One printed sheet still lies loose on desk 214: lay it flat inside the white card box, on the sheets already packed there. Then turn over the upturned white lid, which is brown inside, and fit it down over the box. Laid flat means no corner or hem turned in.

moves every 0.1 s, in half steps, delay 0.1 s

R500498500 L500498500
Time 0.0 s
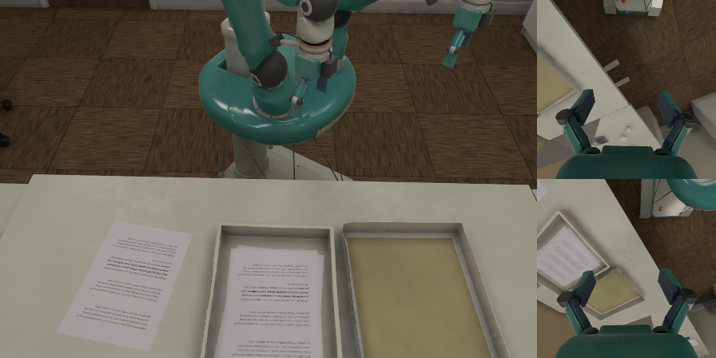C549 R519653441500600500557500582096e475601497 L611650482500600500557500582096e585624541

L500496500
L500492500e500494500
R499498502e499488502 L499486502e500484503
Re500482503 L499480502e500480503
R499500502e500478503 L499474502e500476500
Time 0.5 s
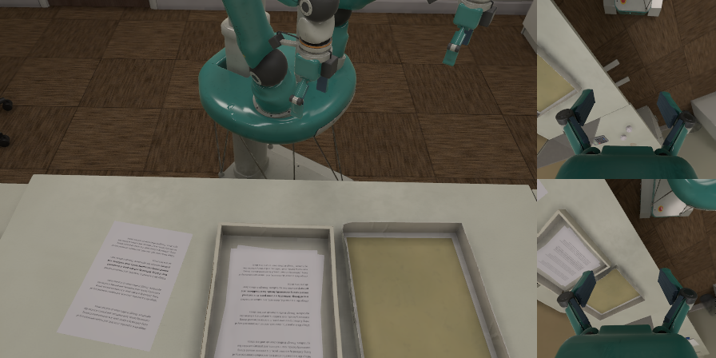C549 R519653441500600500557500582096e475600497 L611648482500600500557500582096e585623541

Re500472503 L500470500e500472500
Re500468503 L500466500e500468500
Re502464501 L500464500e500464500
Re502460501 L500460500e500460500
Re503458500 L500458500e500458500
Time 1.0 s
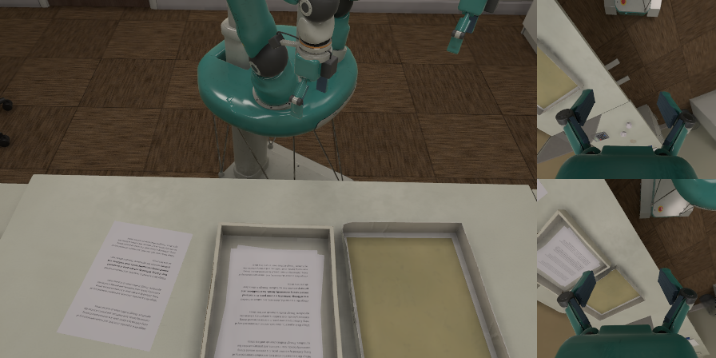C549 R519653441500600500557500582096e475592498 L611640482500600500557500582096e585615541

Re504458498 L500456500e500458500
Re505458497 L500456500e500460500
Re505458497 L498456499e500460500
Re505458494 L498456499e500458500
Re506458492 L499458502e500456503
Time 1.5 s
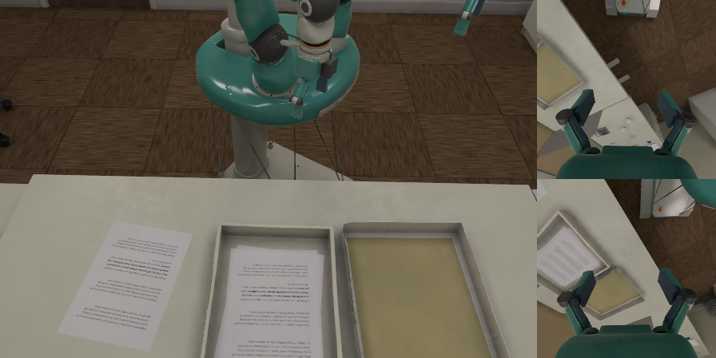C549 R519653441500600500557500582096e476580497 L611628482500600500557500582096e585603541

Re506462492 L499460502e500458503
Re506466492 L500464500e502464501
Re505470494 L500468500e500470500
R498496499e505474494 L500472500e500474500
Re504480495 L500476500e500478500
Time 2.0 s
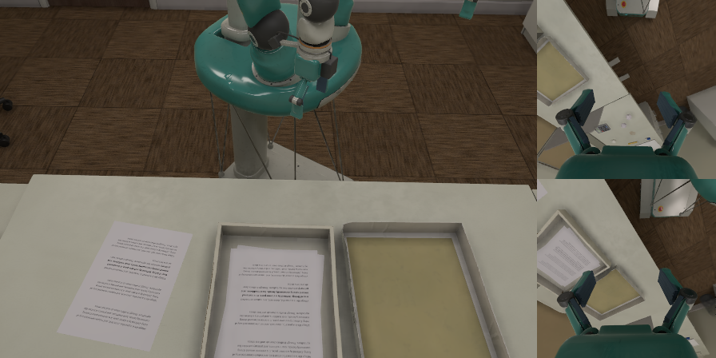C549 R519653441500600500557500582096e478570495 L611619482500600500557500582096e585593541

R499496502 L499480502e500484500
R499496502 L499486502e500490500
hold
hold
hold
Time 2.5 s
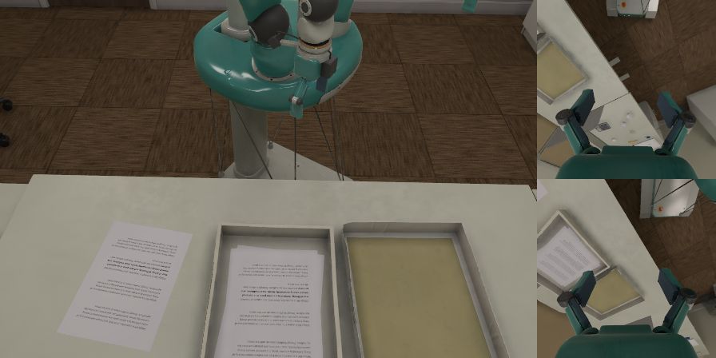C549 R519653441500600500557500582096e479566494 L611616482500600500557500582096e585589541

hold
R497498482500508500462
R494500461503518500500
R487506440503526500500
R480512424503534500500
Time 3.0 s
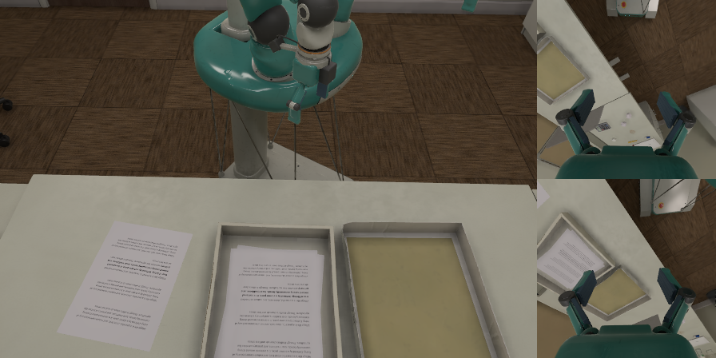C549 R518653435500600501564499577091e481567491 L611616482500600500557500582096e585589541

R467518408503542500500
R455526395504548501500
R442534395503548500500
R434538401502546501500
R425540409500546503500
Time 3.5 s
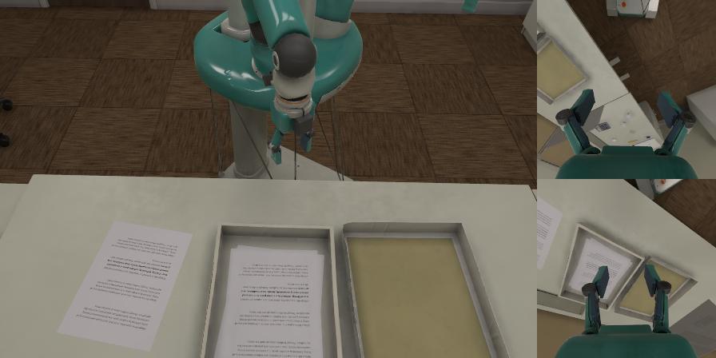C549 R506661408502600505590496544058e487574472 L611616482500600500557500582096e585589542

R419544417499546502500
R411548426499544502500
R404550433499542502500
R398550444499540502500
R396552453497540503500
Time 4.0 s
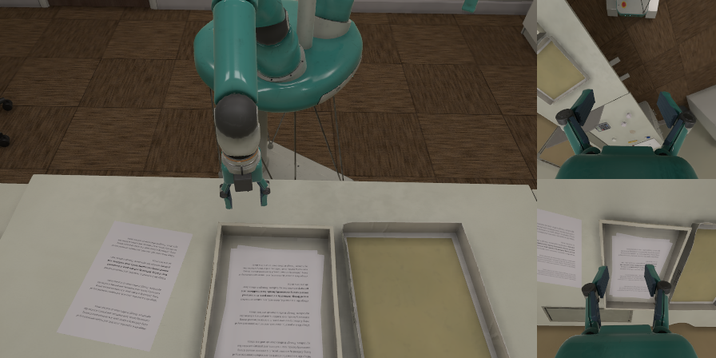C549 R482674388503600505600497504058e483589454 L611616482500600500557500582096e585589541

R393552463497540503500
R389552470497538503500
R386552481497538503500
R385552488497538503500
R385550498497536503500
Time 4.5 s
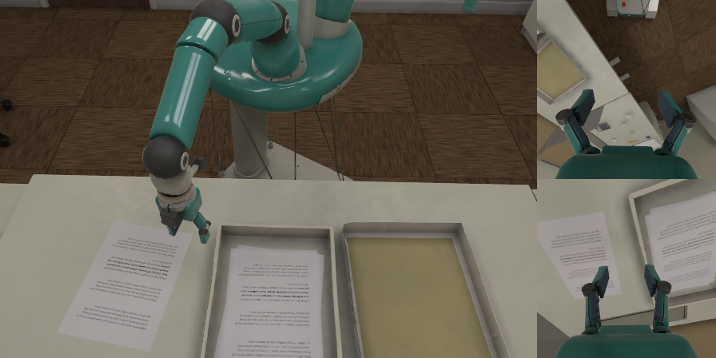C549 R452689380503600504594499467058e471607444 L611616482500600500557500582096e585589541

R386550506497534503500
R388552513496534505500
R394554518496532505500
R419562516497522503500
R450568513497514500500
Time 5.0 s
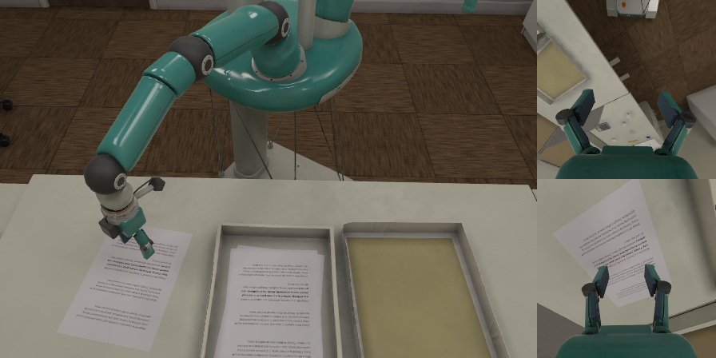C549 R422705383501600501579500439058e457626443 L611616482500600500557500582096e585589541

R476556506
R493536502499502502500
R501516498
hold
hold
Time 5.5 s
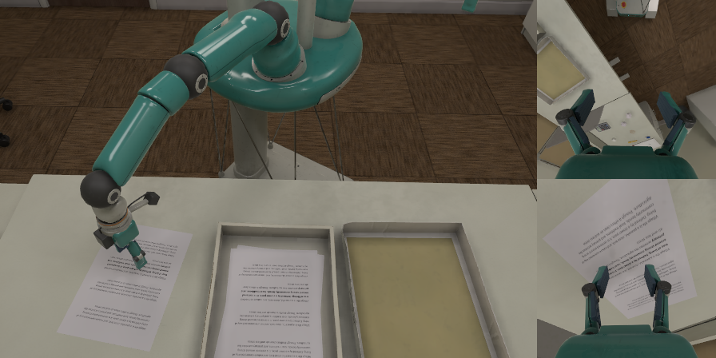C549 R418716384501600500577499436058e453637443 L611616482500600500557500582096e585589541

hold
hold
hold
R500494500
hold
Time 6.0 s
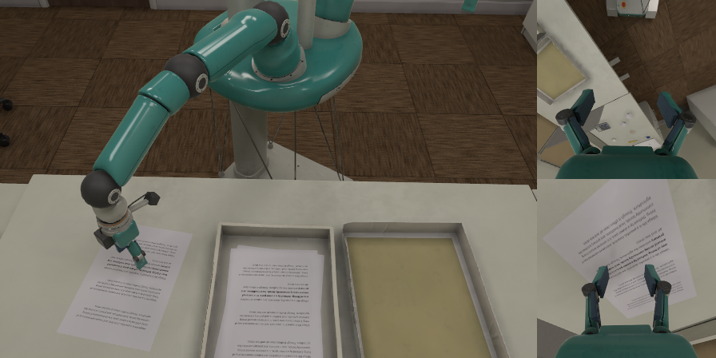C549 R418716384500600500577500436058e453636443 L611616482500600500557500582096e585589541

hold
hold
R499512502
R499526502
R499534502
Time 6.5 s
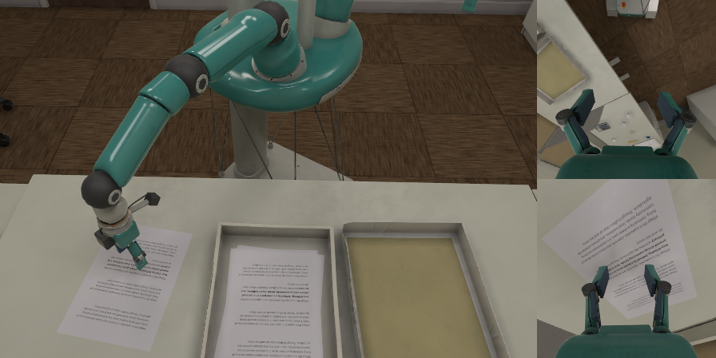C549 R418718384501600500577500436058e453637443 L611616482500600500557500582096e585589541

R499536502
R499528502
R500520500
R500512500
R500510500
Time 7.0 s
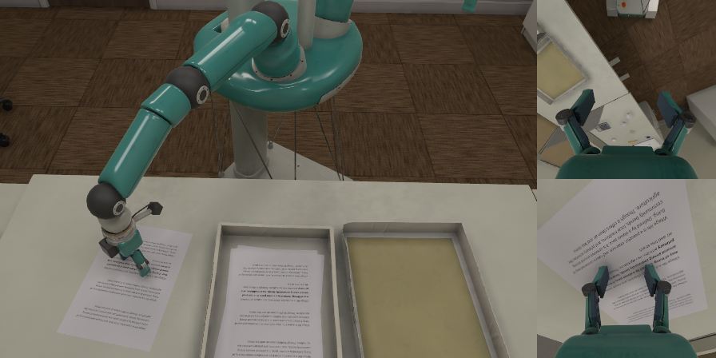C549 R418726384500600500577500436058e453644442 L611616482500600500557500582096e585589541

R500508500
hold
hold
R504504514500498500500
R510502529
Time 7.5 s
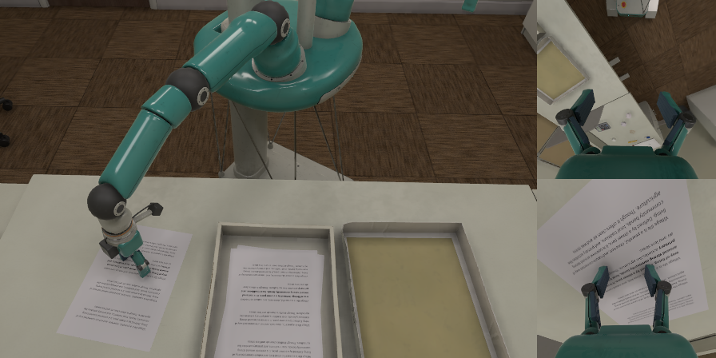C549 R418726384500600499577500436058e453645442 L611616483500600500557500582096e585589541

R517500548501496498497
R522500565501494498496
R525500573500494500509
R527500574501494498490
R527502574501492498505
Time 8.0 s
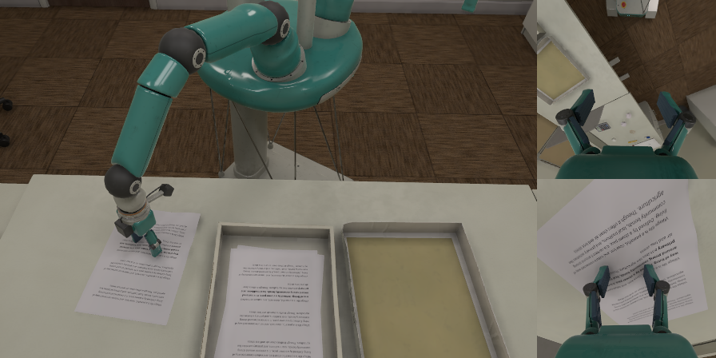C549 R423726399500600499580500440057e453623446 L611616483500600500557500582096e585589541

R525500573501494498500
R527500574501494498500
R525500570500494500497
R525500570500494500500
R526500571501494498496
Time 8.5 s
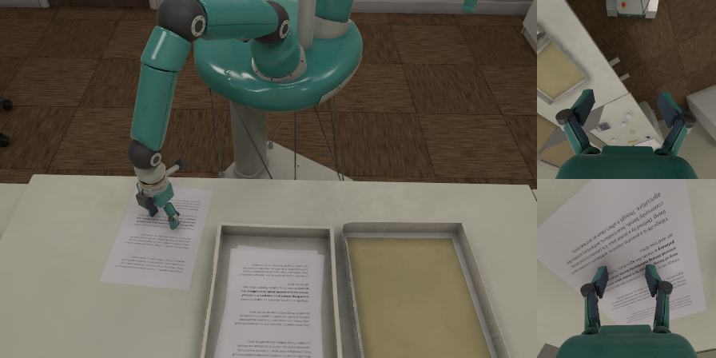C549 R431726419500600499583500445060e454609452 L611616483500600500557500582096e585589541

R525500570501494498500
R523500569501494498500
R518500554501494498500
R512500533
R506500515
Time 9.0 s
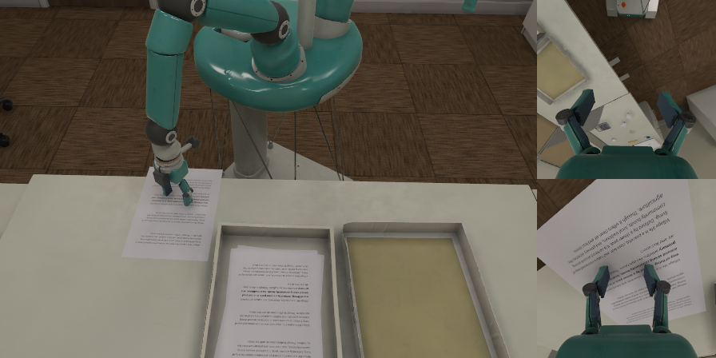C549 R437726436500600500586500449057e455601457 L611616483500600500557500582096e585589541

hold
hold
R498500499
R498498499500500500506
R498488499
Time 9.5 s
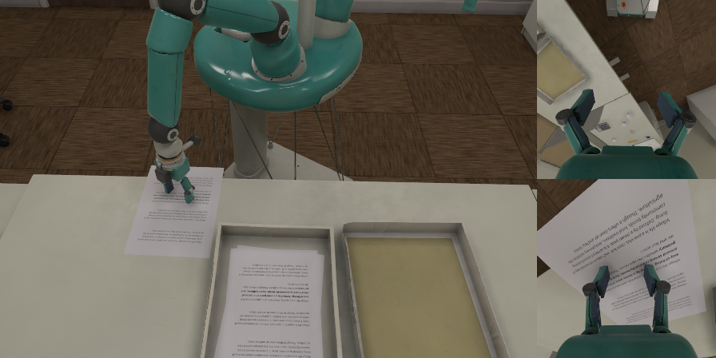C549 R437726437500600500586500449057e455600457 L611616482500600500557500582096e585589541

R497476503501500498500
R492468525510500488500
R487470549518502476500
R489476564521502463500
R496478567520502451500
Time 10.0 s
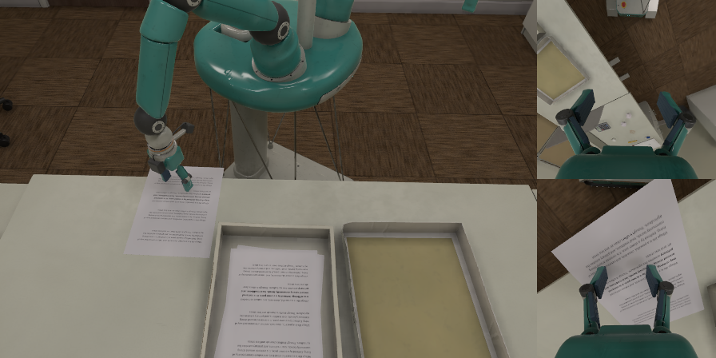C549 R436719444513599509585494448063e454598461 L611616482500600500557500582096e585589541

R504482564512504442500
R507486558503506437500
R507492550494508438500
R508496543487510437500
R505498541480514439500
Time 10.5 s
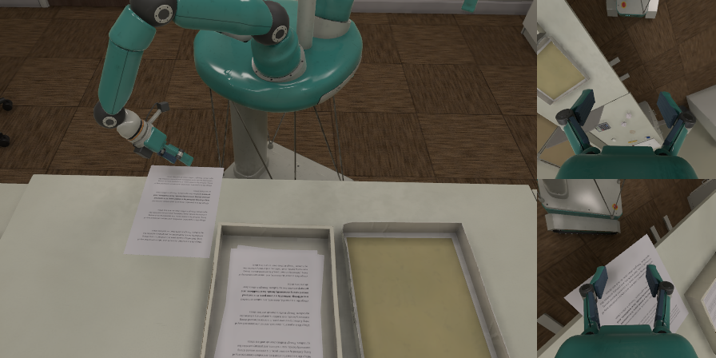C549 R437716460563577510568451445063e438608467 L610616482500600500557500582096e585589541

R499498538475516443500
R493500533467518446500
R490504528463520451500
R486514523461518457500
R487526515458514463500
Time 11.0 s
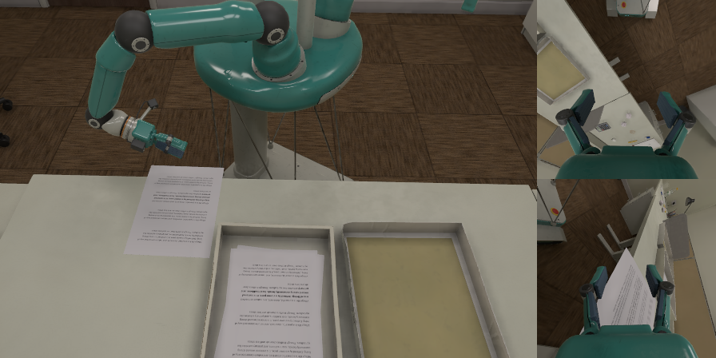C549 R435717469592535480524412459063e421633480 L610616483500600500557500582096e585589541

R495538509461510472500
R502544504465506479500
R506536502476504485500
R506522502486502491500
R502508501493502496500
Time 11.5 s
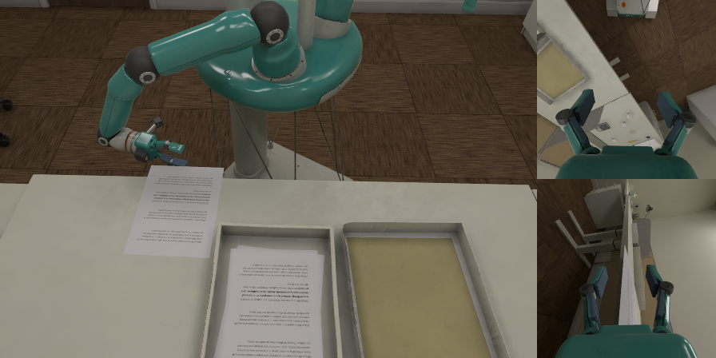C549 R435727471594506467502401488063e418661490 L610616482500600500557500582096e585589541

hold
hold
hold
R498498490500506500500
R492498478500512500500
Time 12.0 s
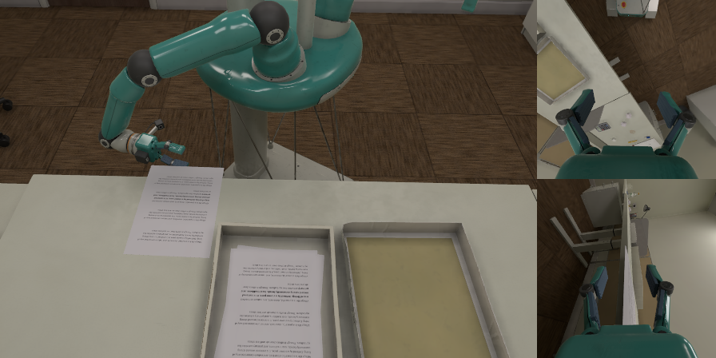C549 R435728471594504466501401490063e419664491 L610616482500600500557500582096e585589541

R487498466500518500500
R485498459502524501500
R488498464500522500500
R492498475500516500500
R496498486500510500500
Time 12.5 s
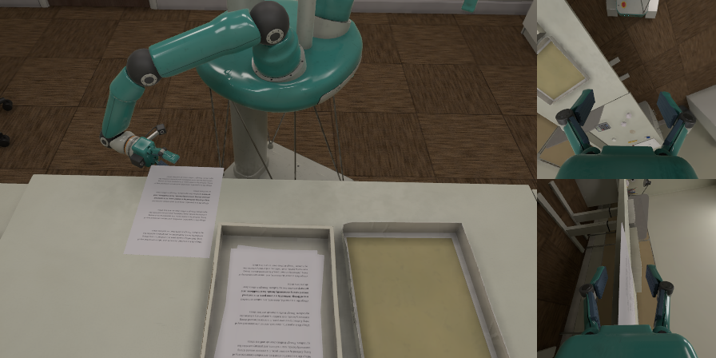C549 R431728462587504450499401490063e418663490 L611616482500600500557500582096e585589541

hold
hold
R500498500500500500460
R500498500500500500460
R500498500500500500460
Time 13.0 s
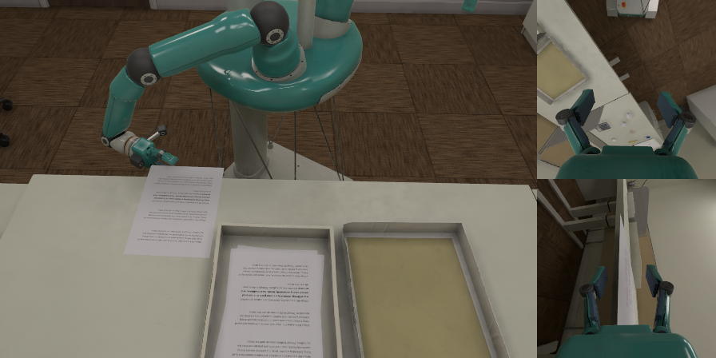C549 R431728461585505447499401490062e418663490 L610616482500600500557500582096e585589541

R502498501500500500460
R502498501500500500460
R500498500500500500466
hold
hold
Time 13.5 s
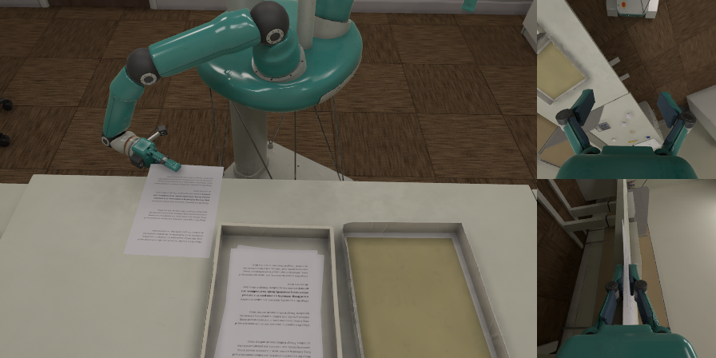C549 R431728461585505447499401490002e418663490 L610616482500600500557500582096e585589541

hold
hold
hold
R501488496503500500500
R502476491506500499500
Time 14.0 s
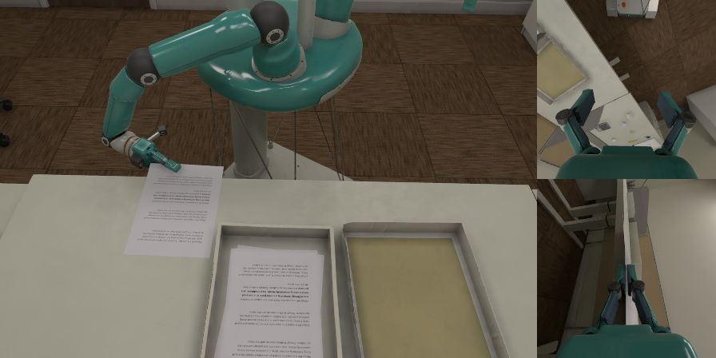C549 R431728461585505447499401490002e418663490 L610616482500600500557500582096e585589541

R504456483507498501500
R506438474511498499500
R509418464516498500500
R510402459518498500500
R512396455520498498500
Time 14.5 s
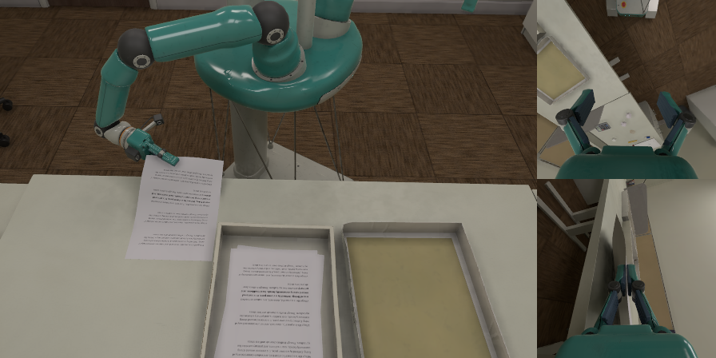C549 R433711454585510449499402479002e419646484 L610616482500600500557500582096e585589541

R511394452520498498500
R511394452517498498500
R513392451515500497500
R514390449515500497500
R514388446514498499500
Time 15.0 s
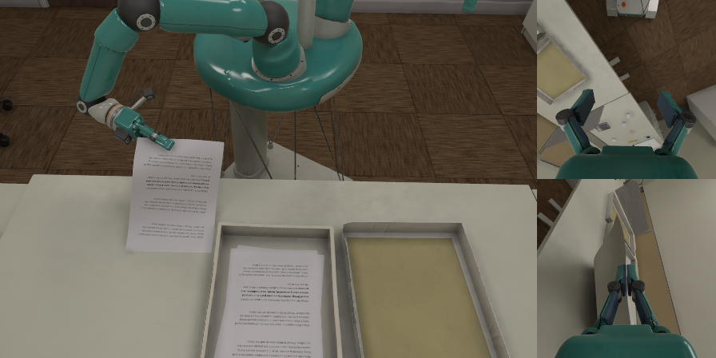C549 R436682440586518452498408462002e428617476 L610616482500600500557500582096e585589541

R513388443511500499500
R515390445511500499500
R517392442513500497500
R522398433511500496500
R533416423509502495500
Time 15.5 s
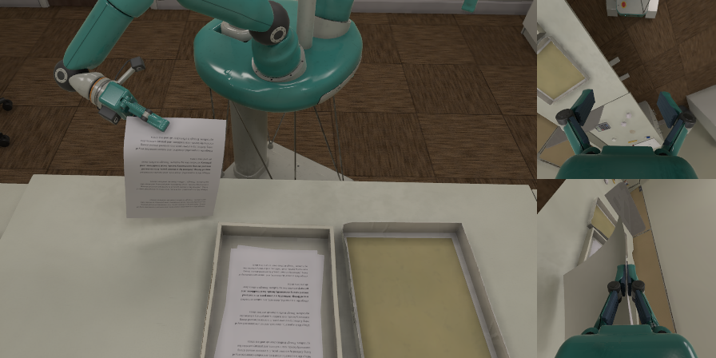C549 R441652424587523456498413451002e442597473 L611616483500600500557500582096e585589541

R542436412511506493500
R551460404509508492500
R556482401506508492500
R559496401506510492500
R559502401508510491500
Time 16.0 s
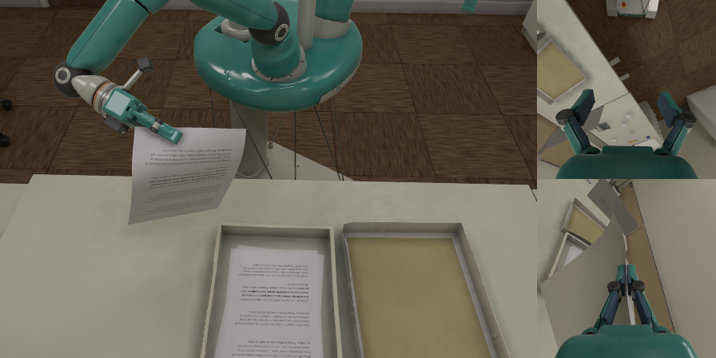C549 R454640399586522454491418444002e452593467 L611616482500600500557500582096e585589541

R559504401508510491500
R559506401508510491500
R559506401506510492500
R561506402505510491500
R561508402506510490500
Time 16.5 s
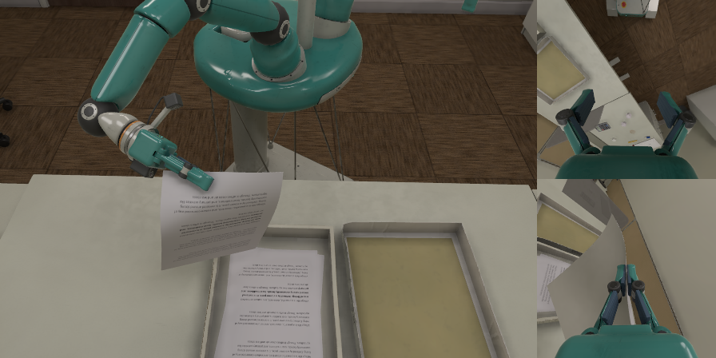C549 R471640371584518449480423440002e457599457 L611616482500600500557500582096e585589541

R559508401508510491500
R559508401506510492500
R557506404506510492500
R548506418505510494500
R539506434504508495500
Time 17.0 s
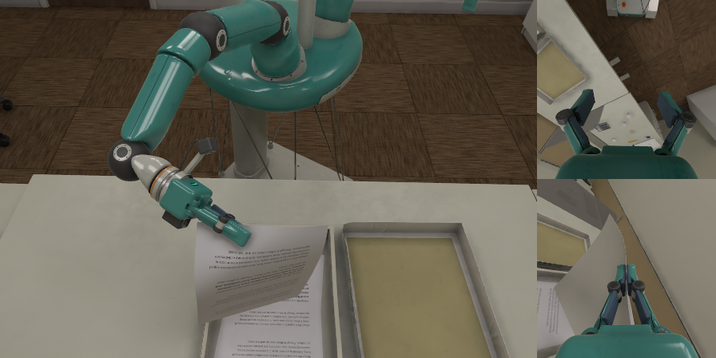C549 R487641345581514444469429437002e464614444 L611616482500600500557500582096e585589541

R526506454504506495500
R513506472
R503504487
hold
hold
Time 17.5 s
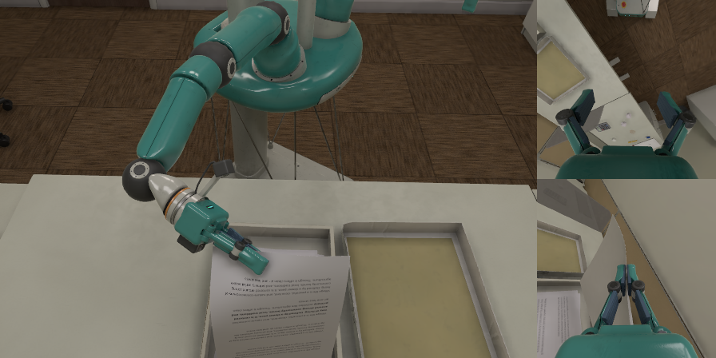C549 R492642336580514442465431436002e468626437 L611616482500600500557500582096e585589541

hold
hold
hold
R499500502
hold
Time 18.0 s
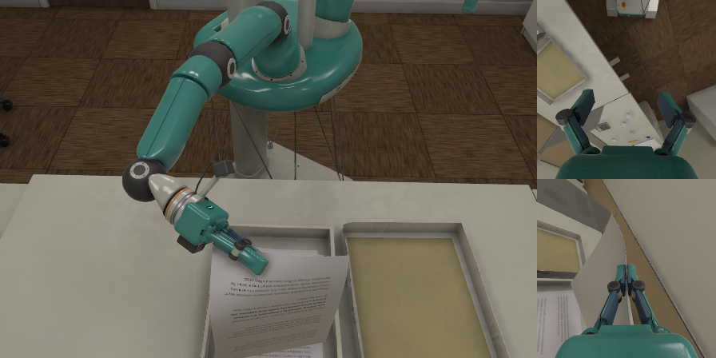C549 R492643336580514441465431437002e468626437 L611616482500600500557500582096e585589541

hold
hold
hold
hold
hold
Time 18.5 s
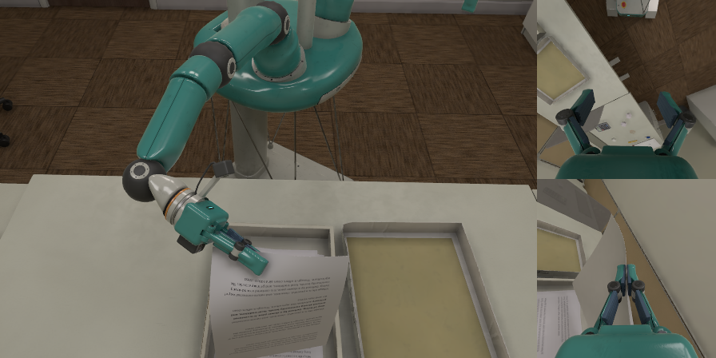C549 R492643336580514441465431437002e468626437 L611616482500600500557500582096e585589541

hold
hold
R499506502
R499518502
R499536502
R499548504
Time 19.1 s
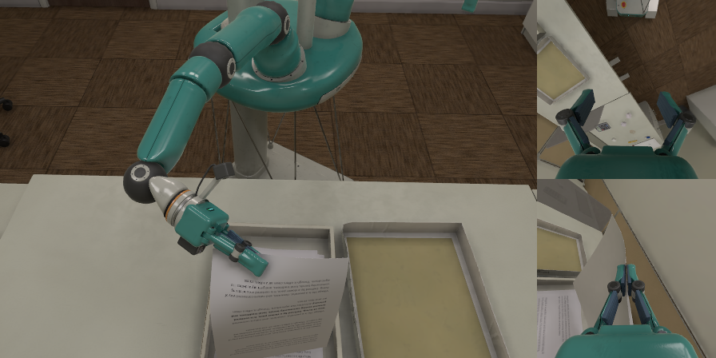C549 R492645336580514441465431437002e468626437 L611616482500600500557500582096e585589541

R498556514
R500556528503498500500
R500550544504496501500
R499548554505494504500
R498546558505492507500
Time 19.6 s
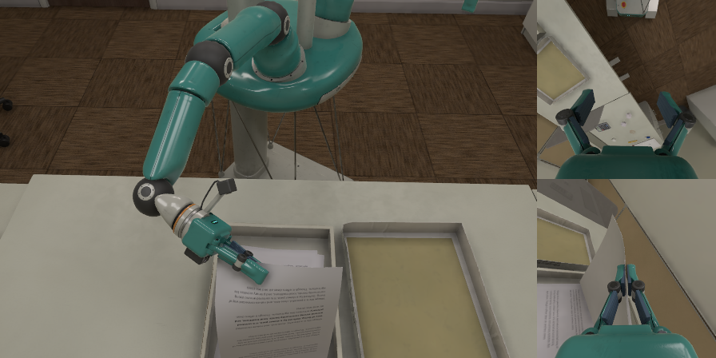C549 R492659340580514442466432435002e467625438 L611616482500600500557500582096e585589541

R500548560506490508500
R500552562507488511500
R497554566506486515500
R497558566506486518500
R497560563506486518500
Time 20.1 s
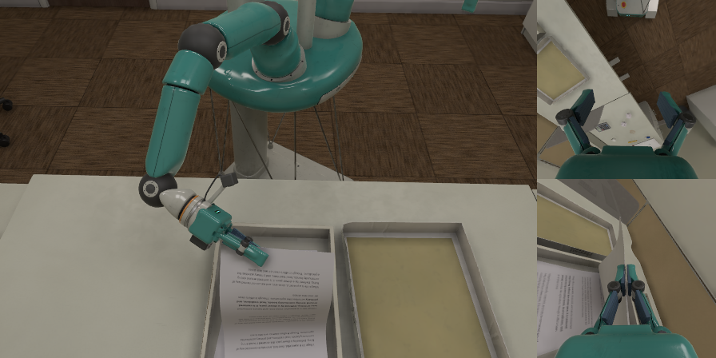C549 R492673357583523450476433430002e464618442 L611616482500600500557500582096e585589541

R498562561505486519500
R499564557503484521500
R499564554502484520500
R498566553502486520500
R497564547502488520500
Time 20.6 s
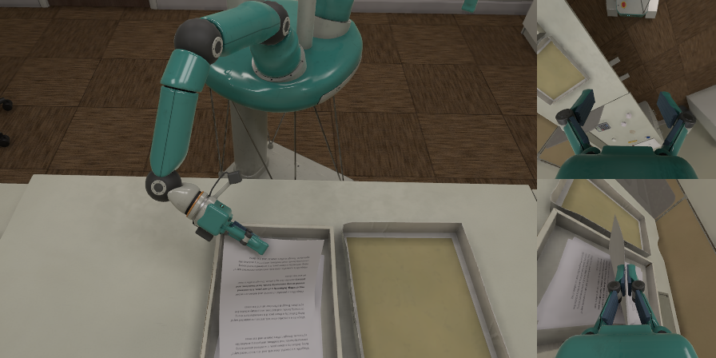C549 R492693375583541463500433426002e462617443 L611616482500600500557500582096e585589541

R498558540503488518500
R499552533503488515500
R499548526500490513500
R501540521499494510500
R500532516498496506500
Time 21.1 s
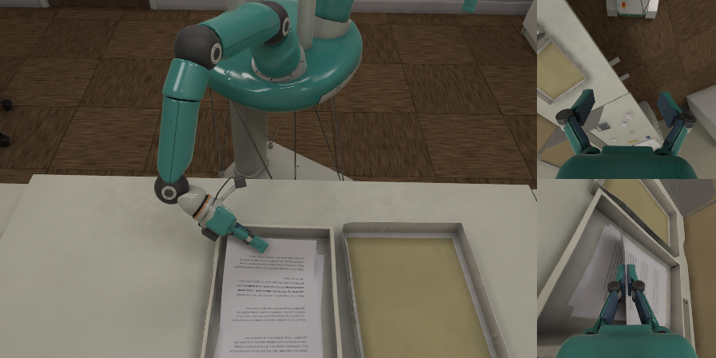C549 R492708385580554472517435426002e461620442 L611616482500600500557500582096e585589541

R499524510
R499518504
R500508503
hold
hold
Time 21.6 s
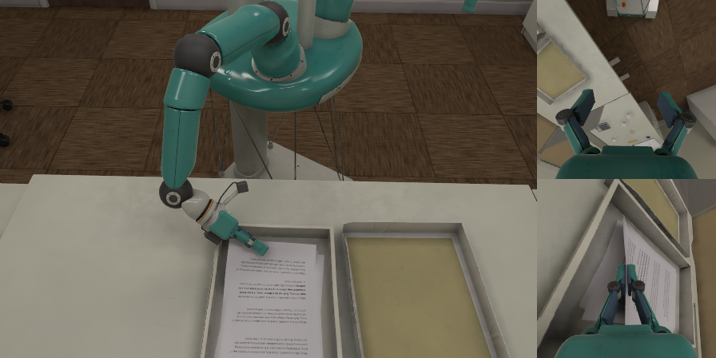C549 R492716388578556473522435427002e461624441 L611616482500600500557500582096e585589541

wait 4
R500496500
hold
hold
hold
R500498500500500500520
hold
hold
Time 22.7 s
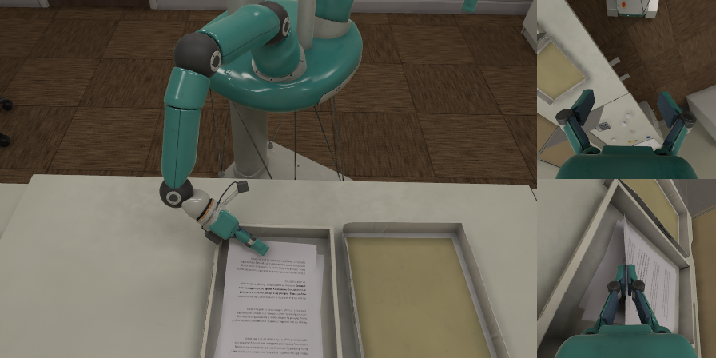C549 R492715388578556473522435427003e461623441 L611616482500600500557500582096e585589541

hold
hold
hold
R496492505
R492482509
R487466518
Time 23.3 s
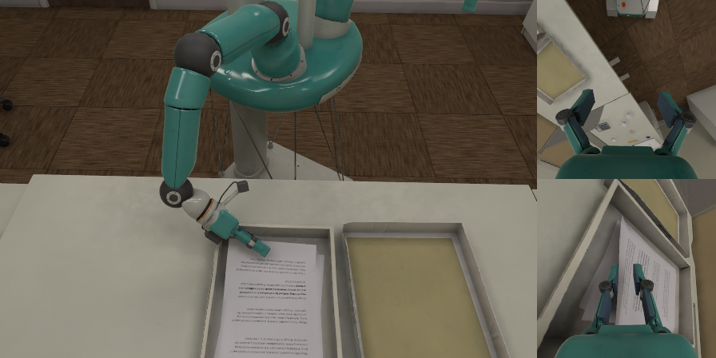C549 R492715388578556473522435427022e461623442 L611616482500600500557500582096e585589541

R484452528
R485436527
R488426521
R491434514
R495452506
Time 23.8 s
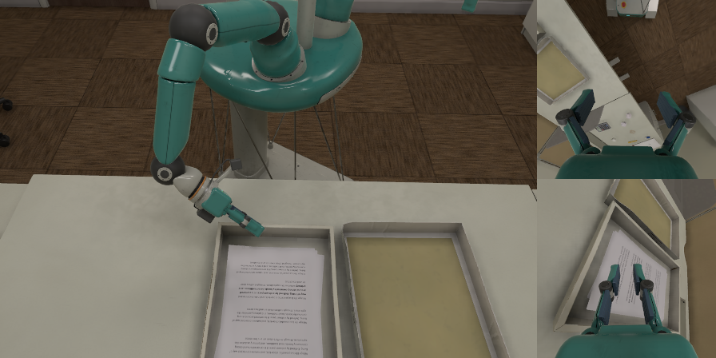C549 R489703393578556473521435427022e460610448 L611616482500600500557500582096e585589541

R499472502
R500488500
hold
hold
R513498506499490504507
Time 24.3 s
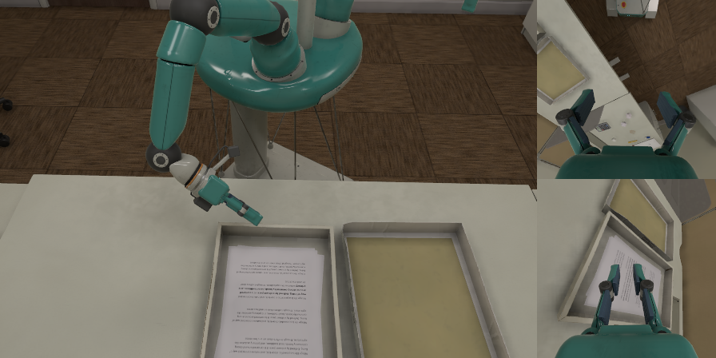C549 R488694395578556473522435427022e461605450 L611616482500600500557500582096e585589541

R530500514499480507500
R549502523500470513500
R565502531499458520500
R580500538497442529500
R589500543492428538500
